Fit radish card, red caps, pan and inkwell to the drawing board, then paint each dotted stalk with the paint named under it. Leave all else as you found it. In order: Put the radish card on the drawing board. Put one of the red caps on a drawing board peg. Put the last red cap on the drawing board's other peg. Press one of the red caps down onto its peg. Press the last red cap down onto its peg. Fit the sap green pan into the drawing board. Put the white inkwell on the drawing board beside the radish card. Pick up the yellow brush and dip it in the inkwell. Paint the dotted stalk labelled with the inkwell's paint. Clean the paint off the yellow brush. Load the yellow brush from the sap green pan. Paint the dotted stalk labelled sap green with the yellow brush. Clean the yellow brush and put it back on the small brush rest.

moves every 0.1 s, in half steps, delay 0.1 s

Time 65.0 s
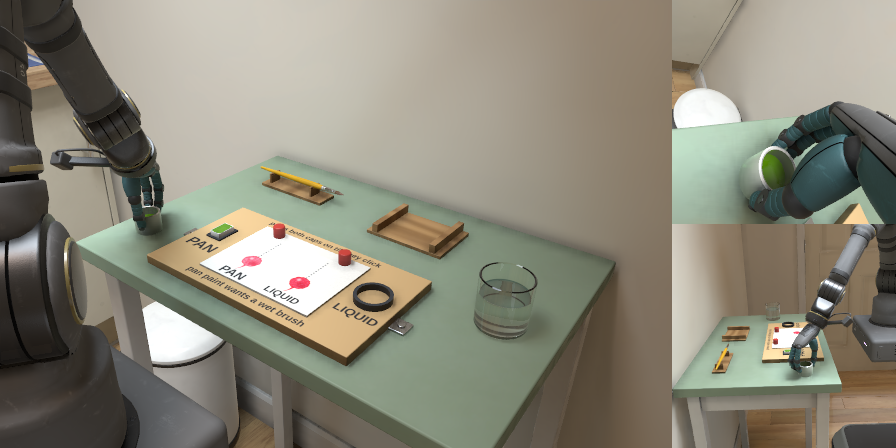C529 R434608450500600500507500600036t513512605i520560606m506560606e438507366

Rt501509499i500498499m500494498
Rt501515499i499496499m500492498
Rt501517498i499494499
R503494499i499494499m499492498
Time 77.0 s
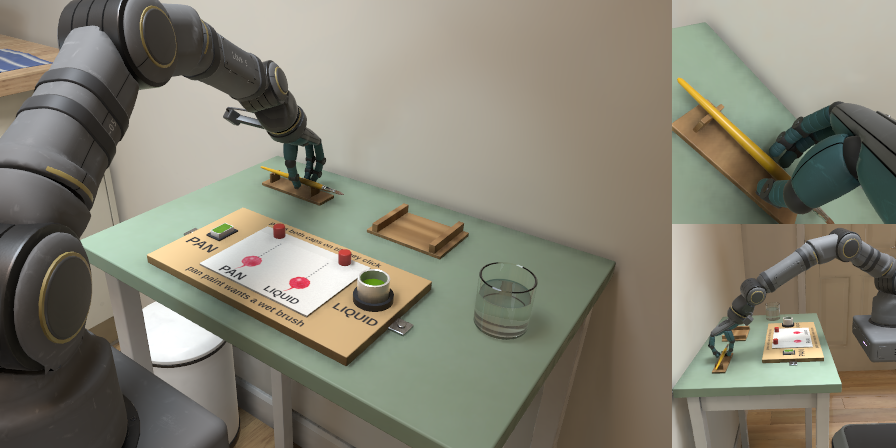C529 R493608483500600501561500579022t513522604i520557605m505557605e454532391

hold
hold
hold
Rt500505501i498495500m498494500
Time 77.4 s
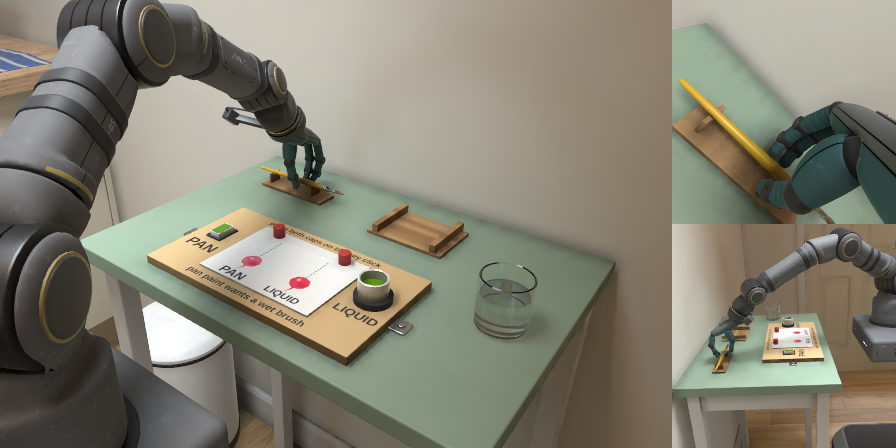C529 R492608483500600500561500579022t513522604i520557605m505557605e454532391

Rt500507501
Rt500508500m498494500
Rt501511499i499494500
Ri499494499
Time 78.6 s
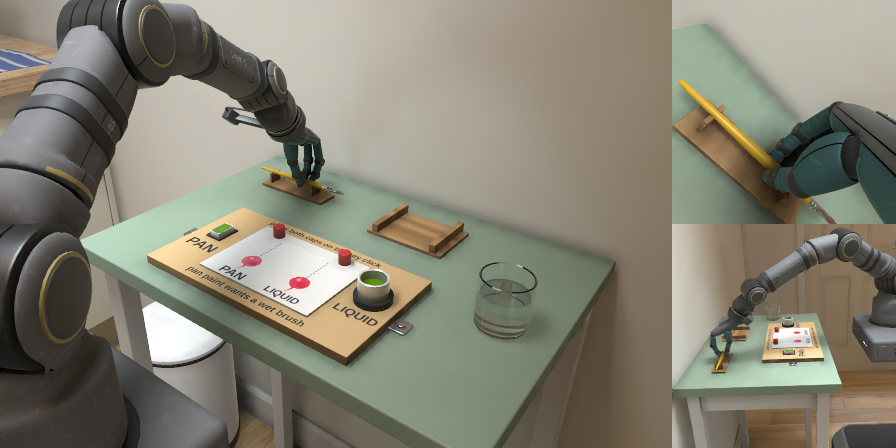C529 R492608483500600500561500579004t513534605i518550606m504551606e454532391

hold
R503488499
R504476497501502503500
R507456492508506507500
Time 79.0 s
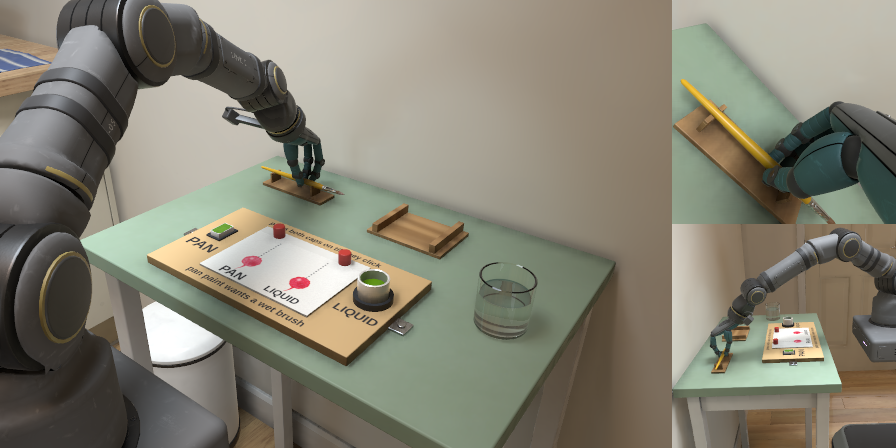C529 R492607483500600500561500579004t513534605i518550606m504551605e454531391

R511440483515512510500
R519424469527520517500
R528416458537528525500
R534420446545536530500
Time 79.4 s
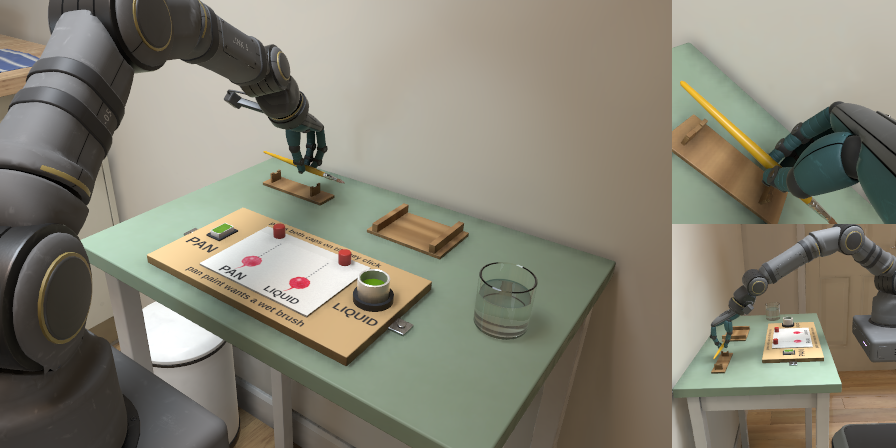C529 R494598481494599510567497574004t513534605i518550606m504551605e455523385

R539430437547540530500
R544444428547546530500
R546454420545550530500
R547464414545554527500
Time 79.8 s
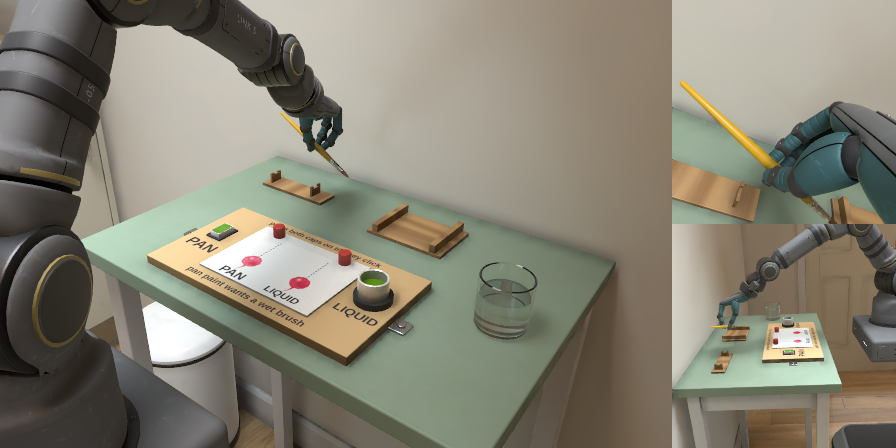C529 R501585470483589542585492552004t513534605i518550606m504551605e455512372

R547470410544556524500
R548476405541558520500
R547480402540560518500
R546482400537562516500
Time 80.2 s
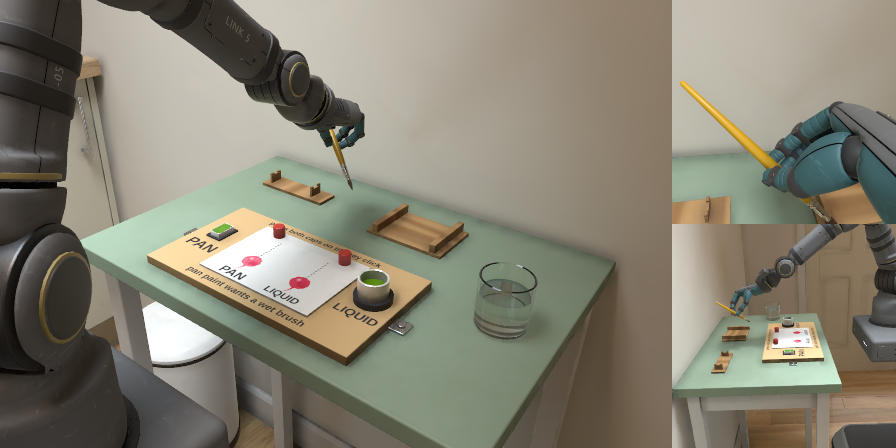C529 R507581458488576564597494525004t513534605i518550606m504551605e449506364

R543484396534564512500
R542488391532568508500
R538490389528570506500
R534492389526570503500
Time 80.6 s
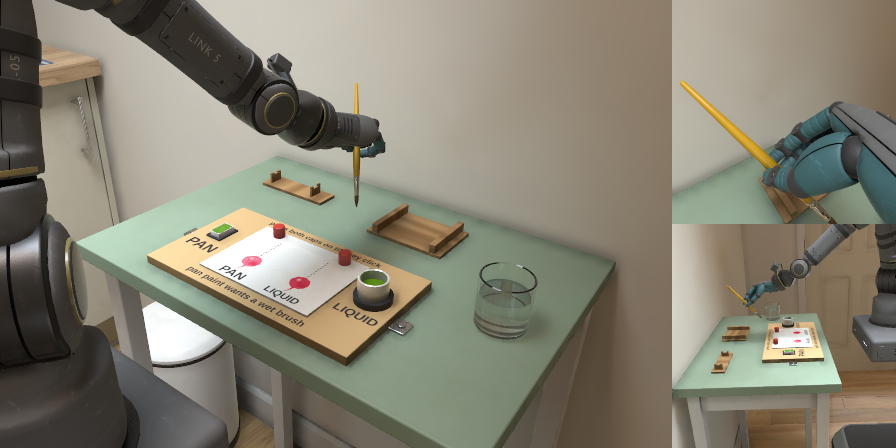C529 R515578441509561578599500488004t513534605i518550606m504551605e440504360

R531492389522570501500
R528494390517570498500
R525494393514572496500
R521500400507572495500
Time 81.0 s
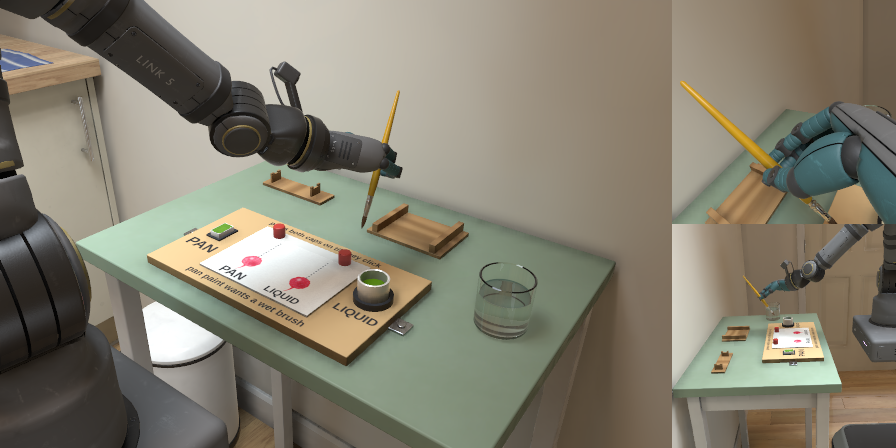C529 R521577423539552576587505451004t513534605i518550606m504551605e429506360

R517508407501572494500
R513520423494564494500
R509524441490552497500
R507518467490534497500
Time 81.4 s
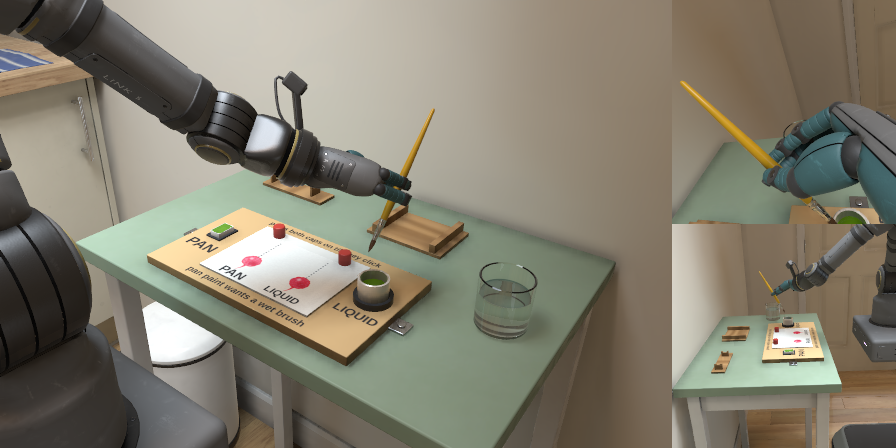C529 R524578407567549556563503422004t513534605i518550606m504551605e426509364

R503510486
R502504496
hold
hold
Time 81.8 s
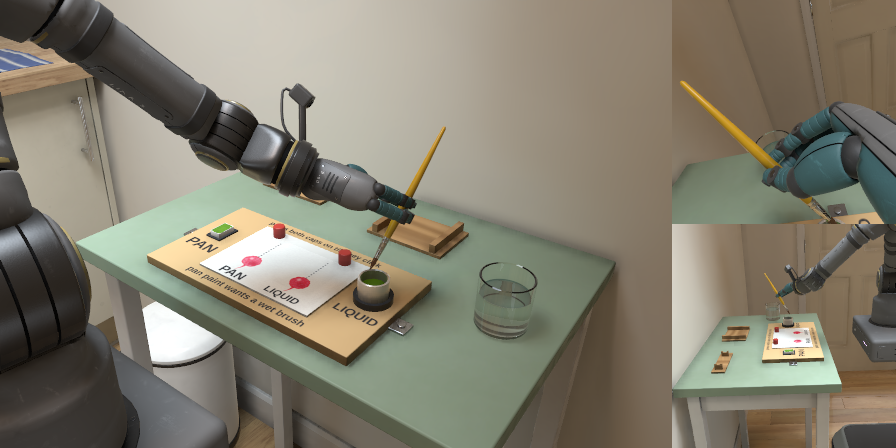C529 R525580404573550546554500416004t513534605i518550606m504551605e427510367

hold
hold
hold
R502500501
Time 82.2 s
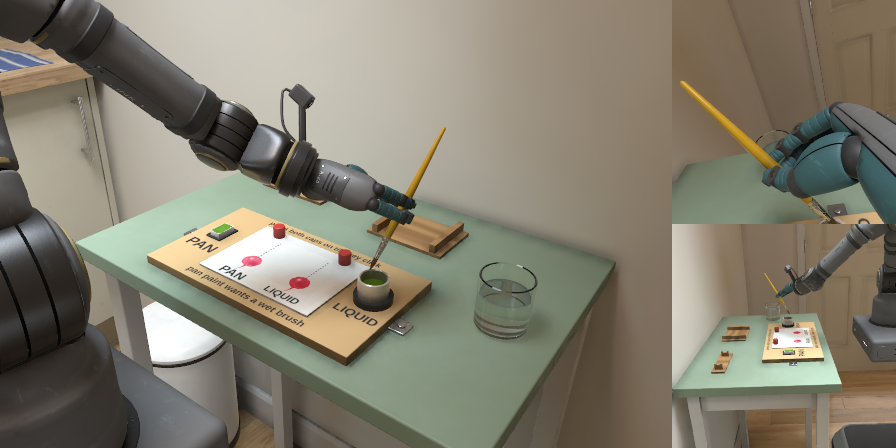C529 R525580404573550546554500416004t513534605i518550606m504551605e427510367

hold
hold
R501508503503500499500
R501518503505500496500
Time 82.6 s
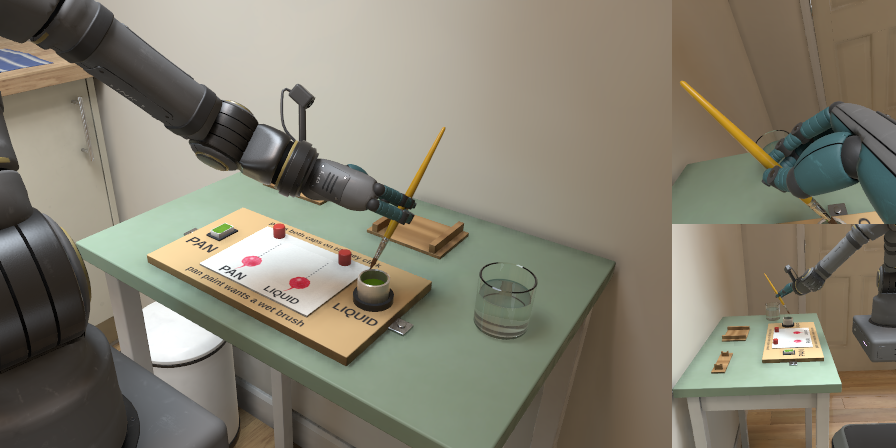C529 R525580404573550546554500416004t513534605i518550606m504551605e427510367

R501530503
R501536503502500496500
R502538501501500498500
R502534501
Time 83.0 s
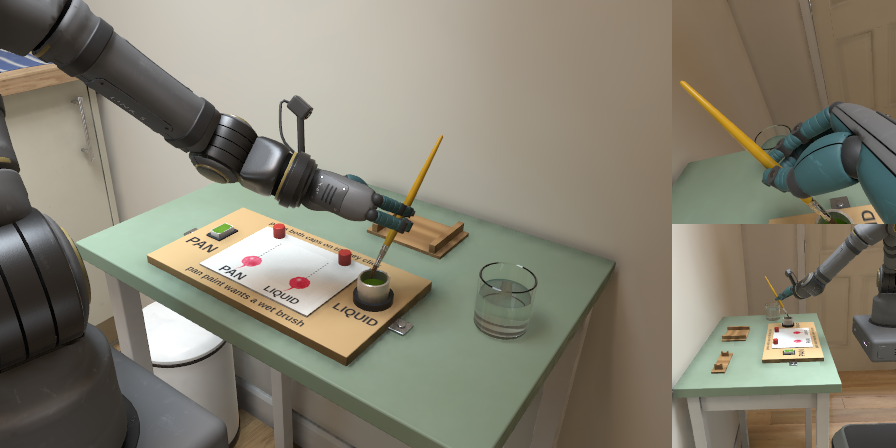C529 R525585404574547548554500416004t513534605i518550606m504551605e424515373

R502526501
hold
R501506498
R501502498
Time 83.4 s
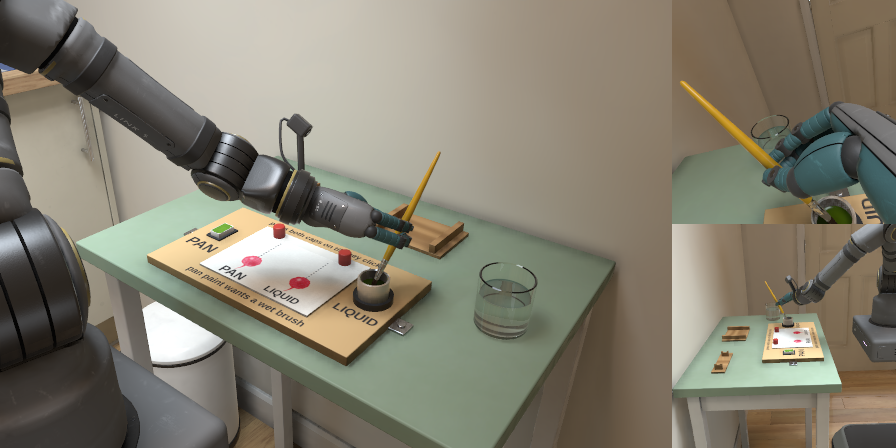C529 R525589405574547548554500416004t513534605i518550606m504551605e423518375

hold
hold
R503486499
R502472501
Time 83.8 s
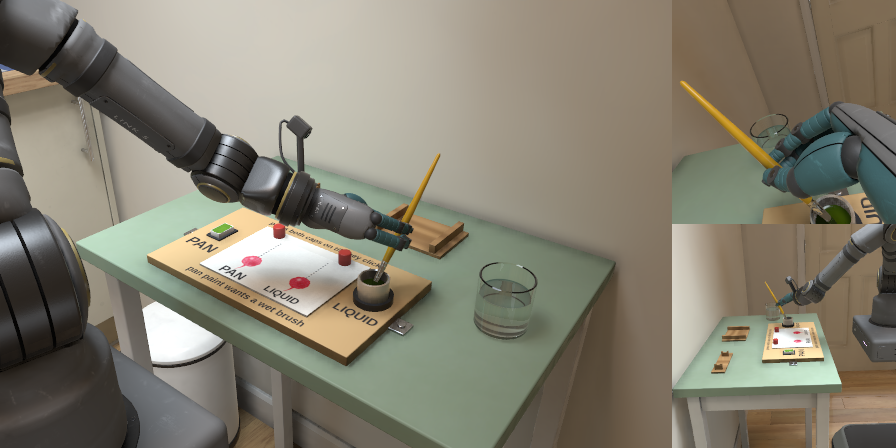C529 R525589404574547548554500416004t513534605i518550606m504551605e424517375

R498456504500498500500
R492450507500496500500
R474450518499488502500e502460442
R453454531496480503500e501460432
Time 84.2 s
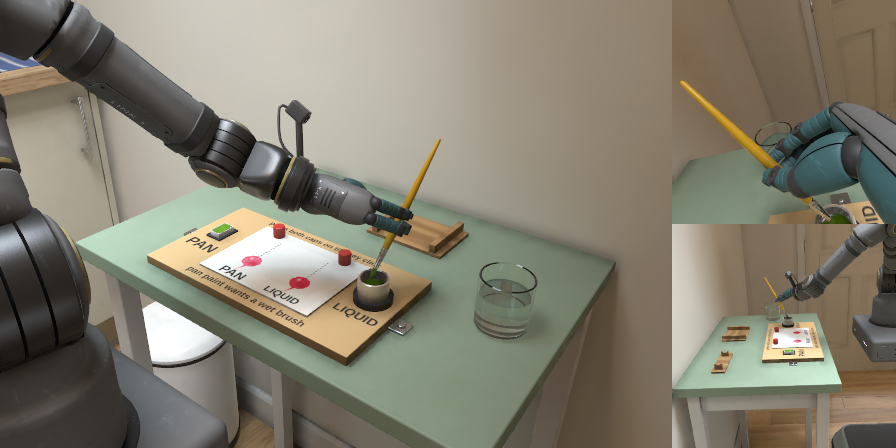C529 R524582405574547548555500416004t513534605i518550606m504551605e425511368

R432468545495474504500e496466432
R420486554494470506500
R423514553494468506500
R433536547494466506500
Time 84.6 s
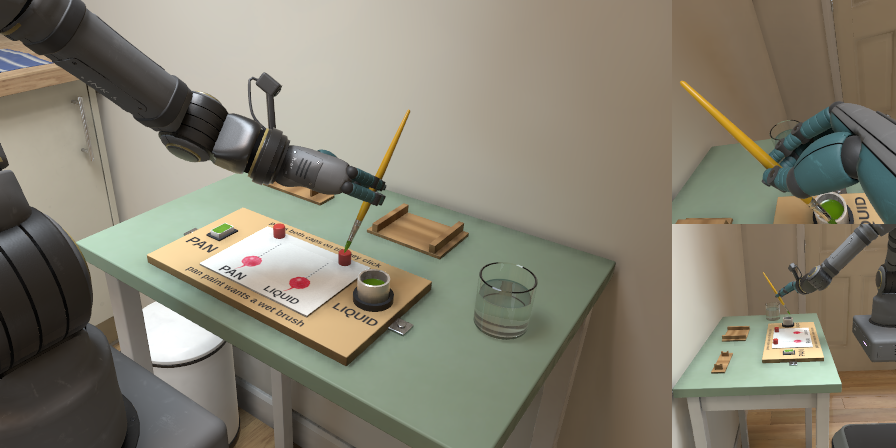C529 R513577413565550557566500425004t513534605i518550606m504551605e425507358

R452556537495468504500
R467562527495472504500
R482550515
R492530507498490504500
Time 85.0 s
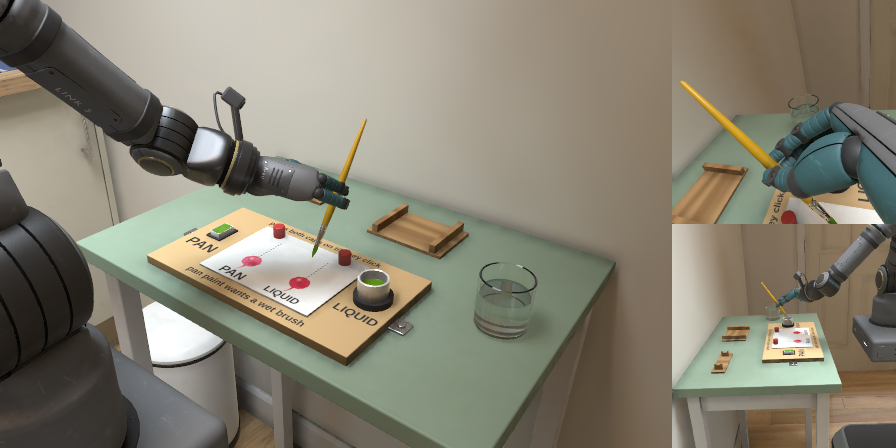C529 R504586419553553566578499438004t513534605i518550606m504551605e419510362

hold
hold
hold
hold
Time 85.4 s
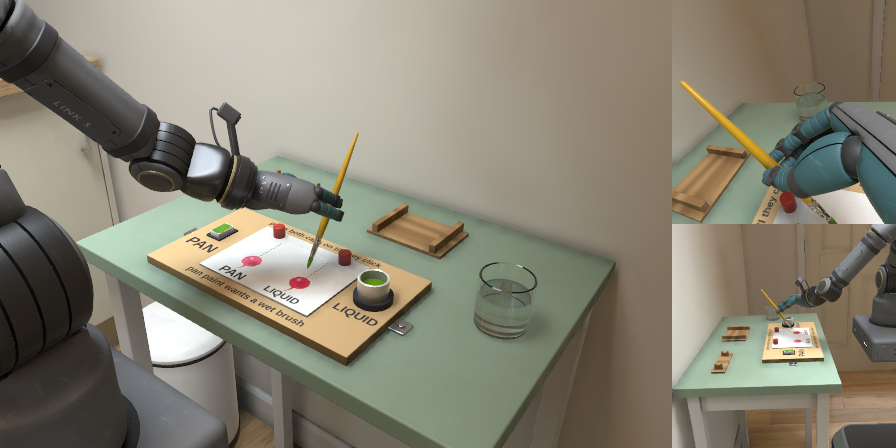C529 R503588419551554567580500440004t513534605i518550606m504551605e419511362

R501506498499500502500
R500512496
R500518496499502502500
R501518498
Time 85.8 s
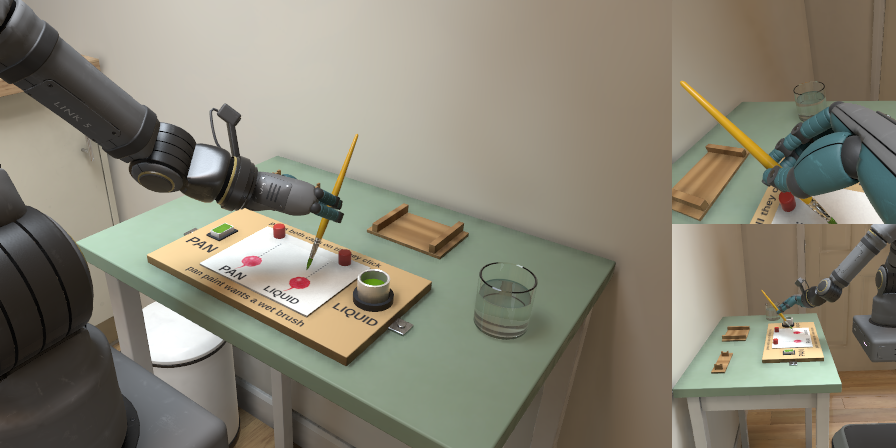C529 R503590419551555567580500440004t513534605i518550606m504551605e418512363

R504516502
R508512507
R512508511
R515504515e497512519
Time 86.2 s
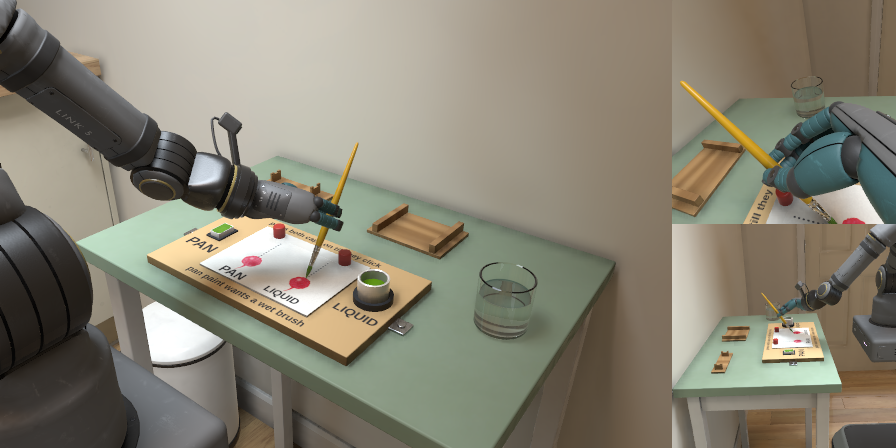C529 R504592420551555566579500439004t513534605i518550606m504551605e417514366

R515500518e499512518
R516500520
R516500520
R518500521
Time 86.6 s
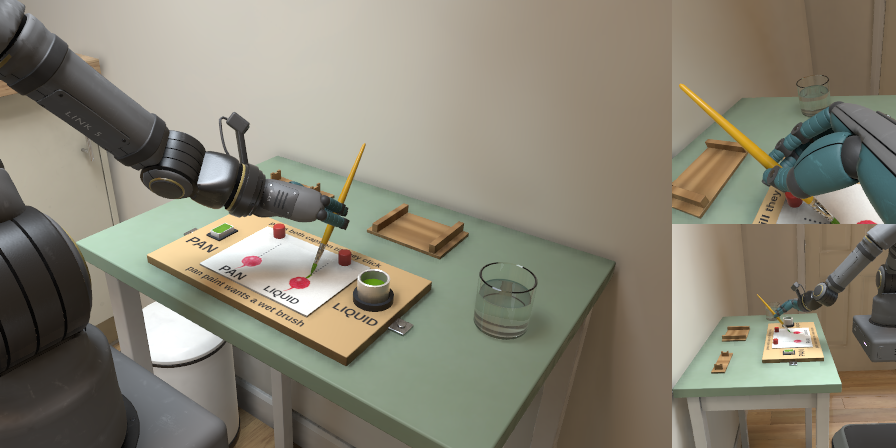C529 R506592422551555566579500439004t513534605i517550606m504551605e418516369

R518500521
R518500521
R517500519
R517498519
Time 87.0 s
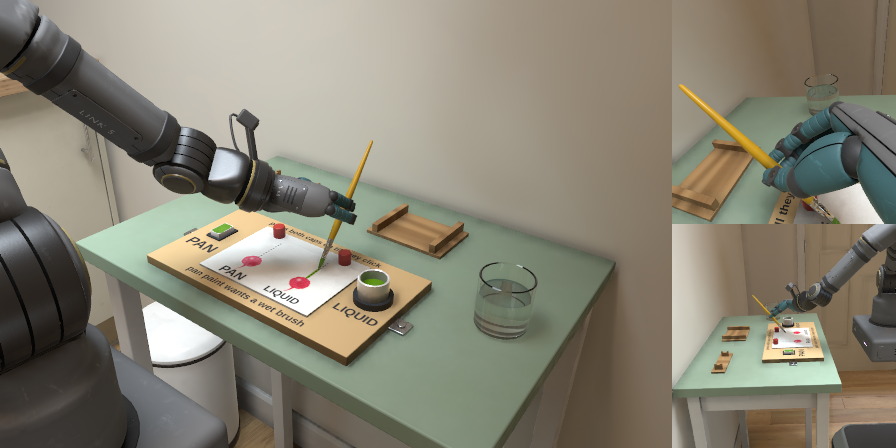C529 R508592426551555566579500439004t513534605i517550606m504551605e419517372

R514498517
R513494514
R508488507
R502478501
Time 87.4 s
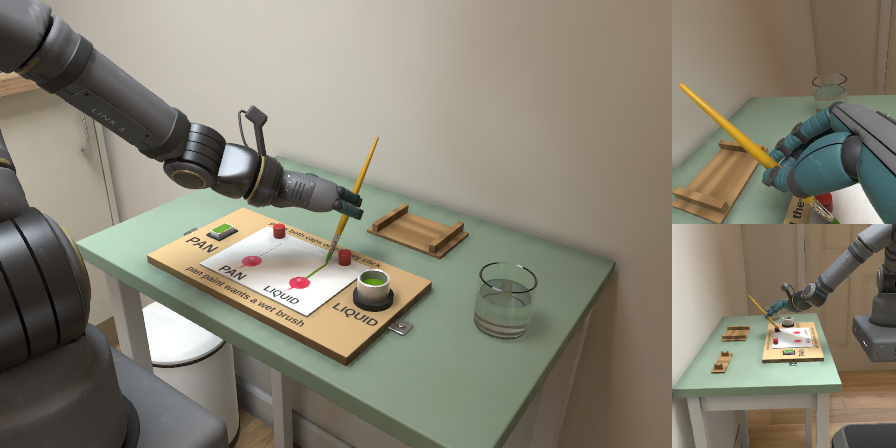C529 R510592429551555566579500439004t513534605i517550606m504551605e421517373

R499470497
R500466496
R502472496
hold
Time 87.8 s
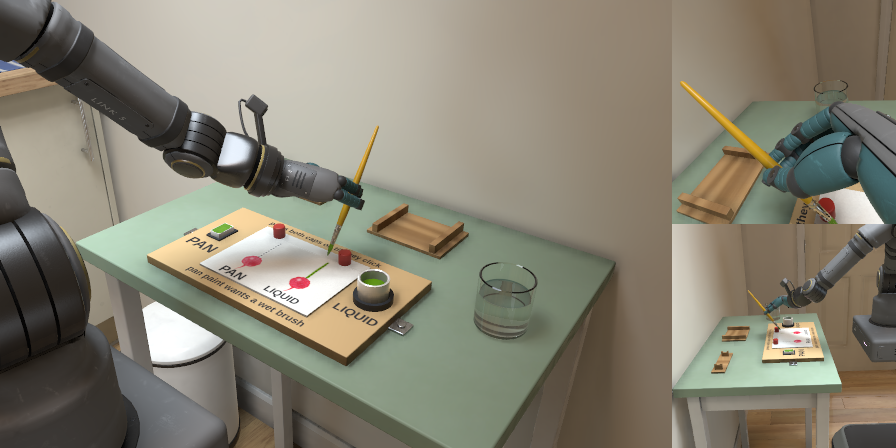C529 R510588428551555566579500439004t513534605i517550606m504551605e423513369

hold
hold
hold
R511474492
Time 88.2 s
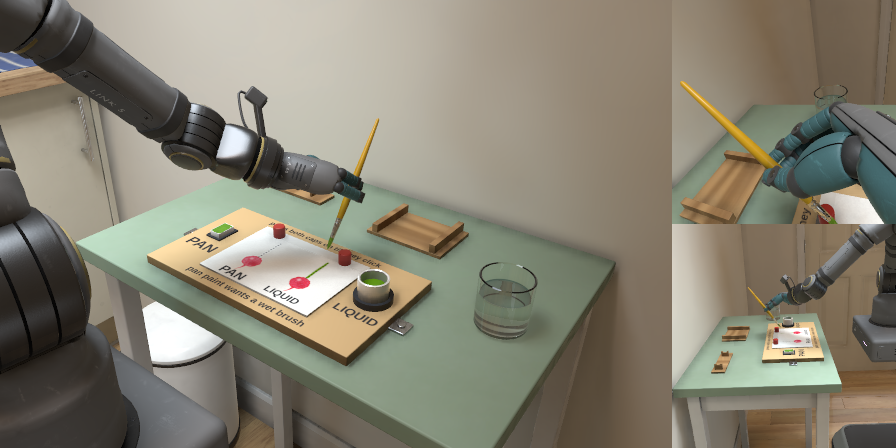C529 R510586428551555566579500439004t513534605i517550606m504551605e423513369

R523448483504500497500e515474465
R541428470506500497500e523464451
R558424461507500495500
R578438449507500495500
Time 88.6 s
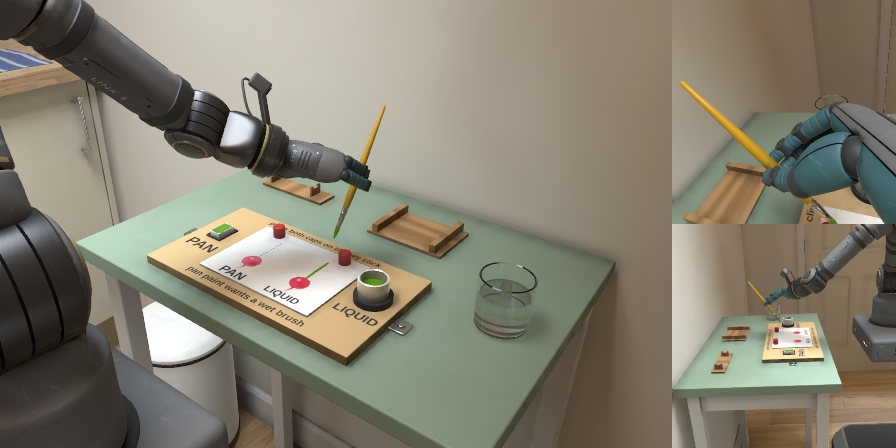C529 R514578425551553567579500439004t513534605i517550606m504551605e426508362

R595454440508500493500
R607474431508500493500
R610486428508500493500
R614496426507502495500
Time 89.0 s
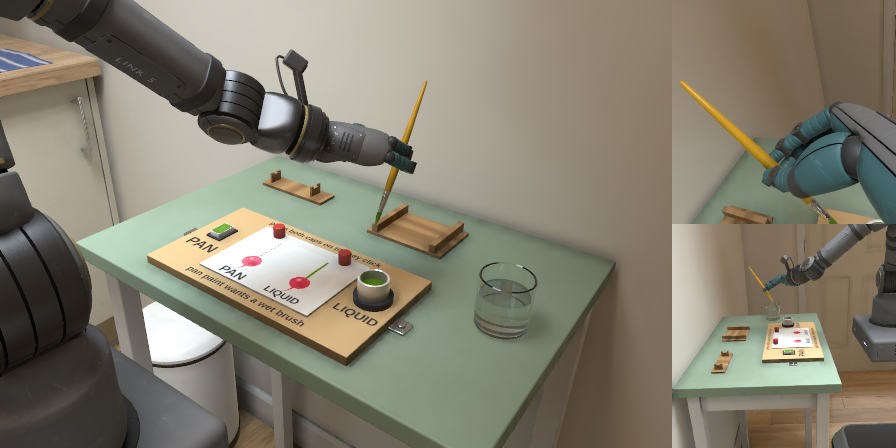C529 R529571416553548570580500439004t513534605i517550606m504551605e431506362

R615500424507500495500
R614502426508500493500
R609502430508500493500
R596508438508500493500
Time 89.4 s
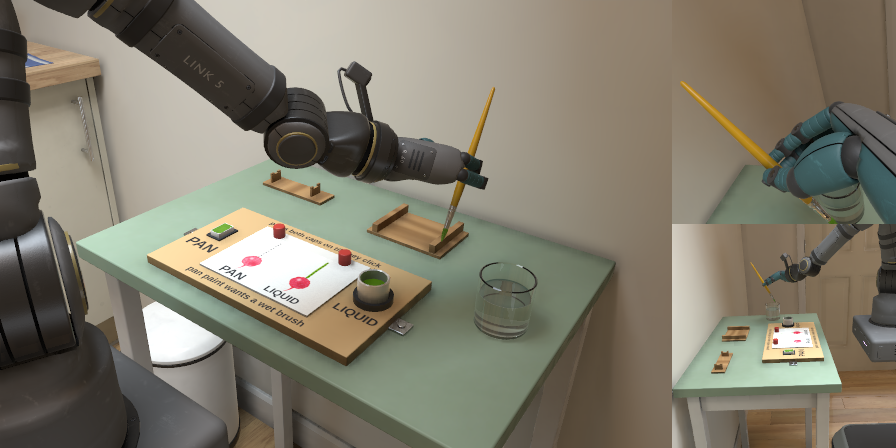C529 R550571403555543572579500439004t513534605i517550606m504551605e446504361

R579512448
R552512464504500497500
hold
hold
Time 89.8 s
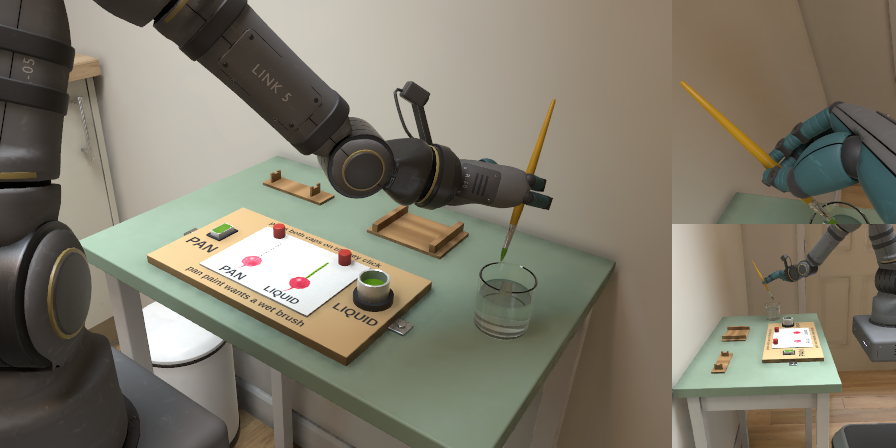C529 R559572396556540573579500439004t513534605i517550606m504551605e455505362

hold
R503500499
hold
hold
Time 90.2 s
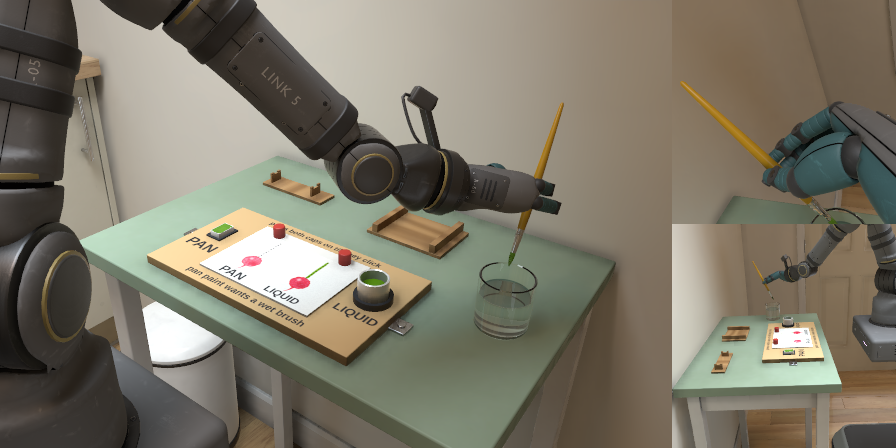C529 R560572396556540573579500439004t513534605i517550606m504551605e455506362

hold
R500518500
R500536500
R500558500
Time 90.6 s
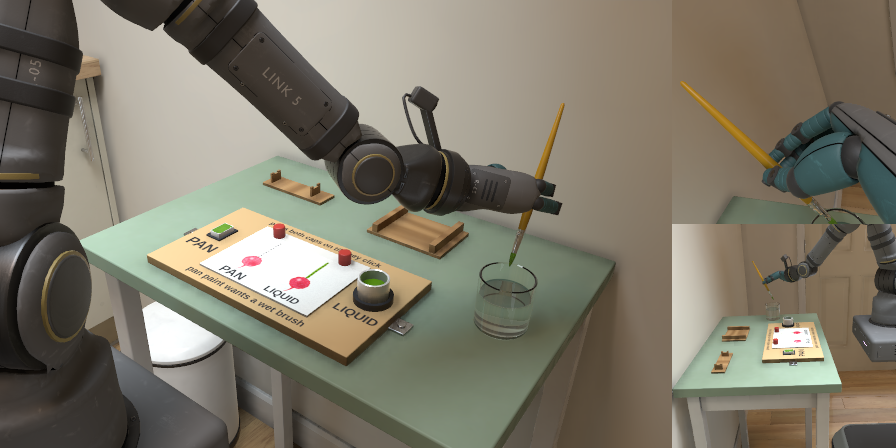C529 R560573396556540573579500439004t513534605i517550606m504551605e456506364

R500568500
R504566497
R506554494
R504534497
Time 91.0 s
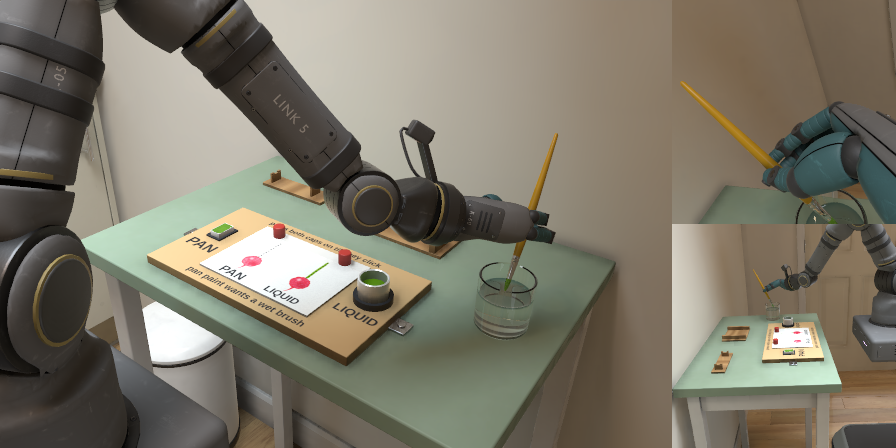C529 R560584396556540573579500439004t513534605i517550606m504551605e460511370

R496516503
R492504507
R492500507
R500500500
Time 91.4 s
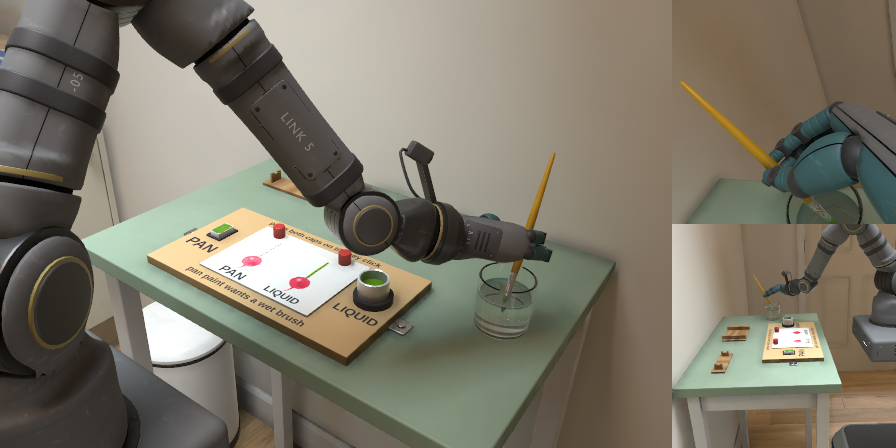C529 R559587397556540573579500439004t513534605i517550606m504551605e460512372

R509500491
R508500493e503504504
R503500499
R494500506
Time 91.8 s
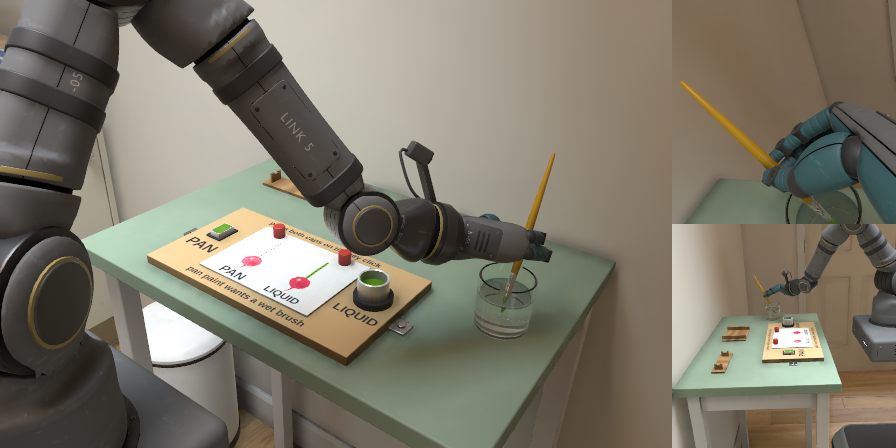C529 R560587396556540573579500439004t513534605i517550606m504551605e461513372

R492498507
R500500500
R508500493
R510500494
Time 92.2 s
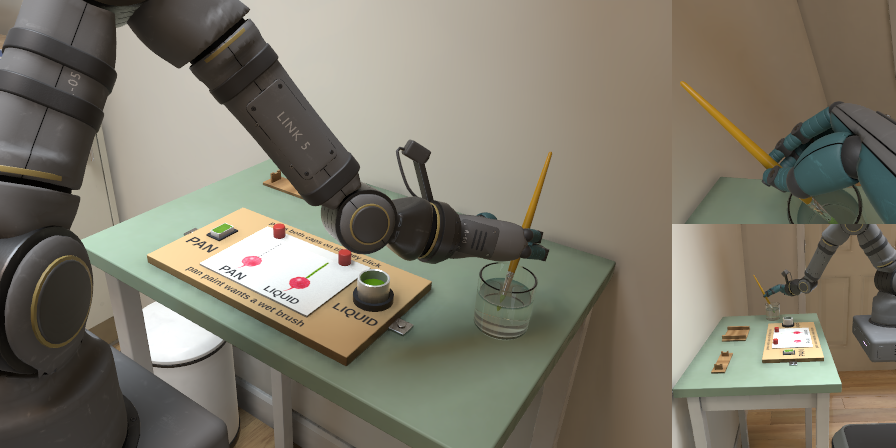C529 R560587396556540573579500439004t513534605i517550606m504551605e460513372

R503500499
R494498506
R492498507
R499498502
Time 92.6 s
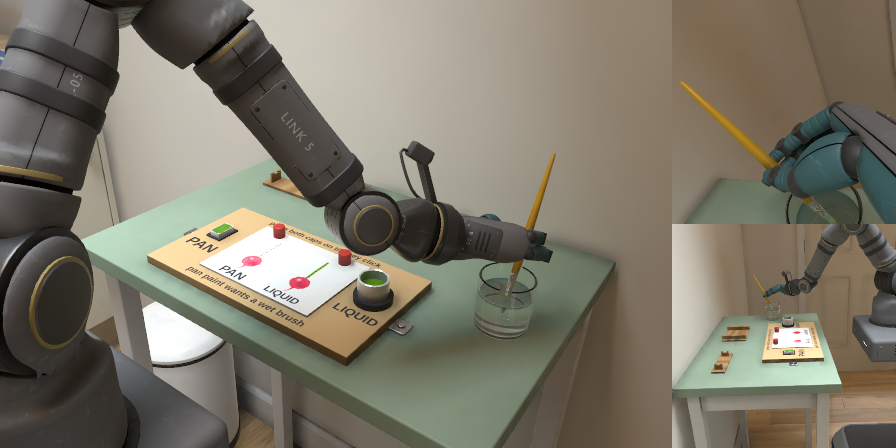C529 R560587396556540573579500439004t513534605i517550606m504551605e460512372

R508500493
R508500493
R504500497
R495500504
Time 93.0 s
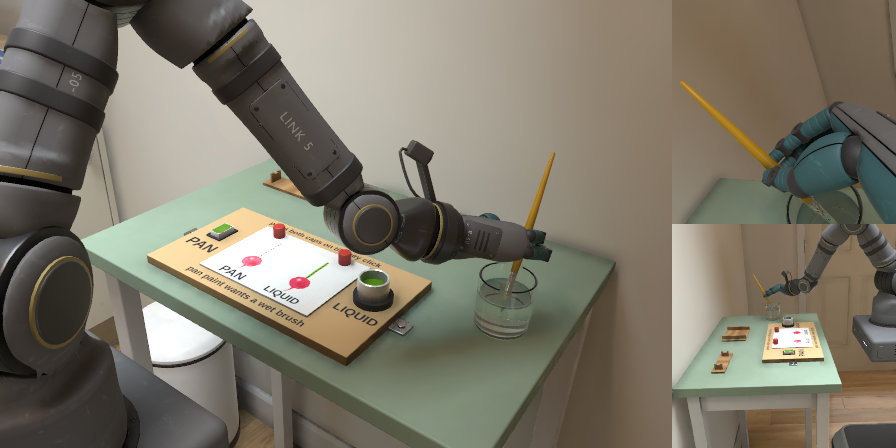C529 R560587396556540573579500439004t513534605i517550606m504551605e461513372

R491500509
R495500504
R503500499
hold
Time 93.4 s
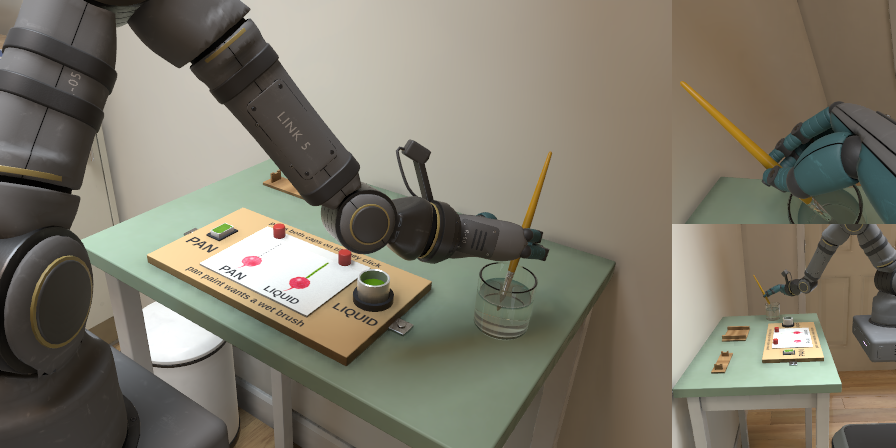C529 R559587397556540573579500439004t513534605i517550606m504551605e460512372

R505500496
hold
hold
hold
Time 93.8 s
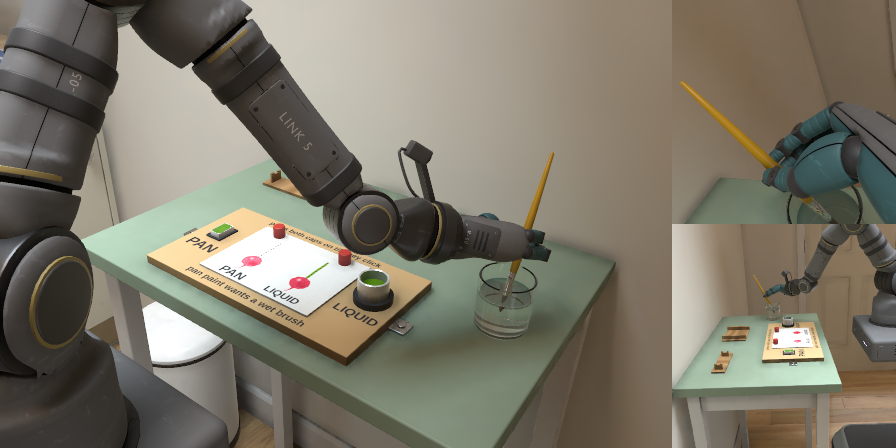C529 R560587396556540573579500439004t513534605i517550606m504551605e460512372

R502482501
R502464501
R500442500
R495430502
